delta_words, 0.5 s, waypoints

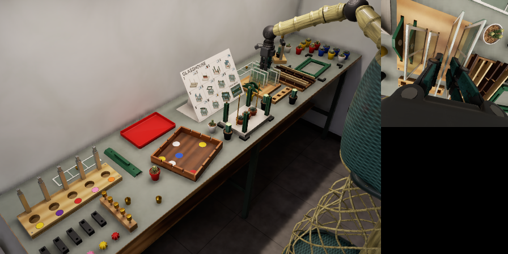R 476 1012 1901, 0 100 0, 70 0 72, 20. Base. Camera 1134, 0 62 79, 100 0 0

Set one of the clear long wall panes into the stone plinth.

R left 1 down 13 tipaway 0 B500500500
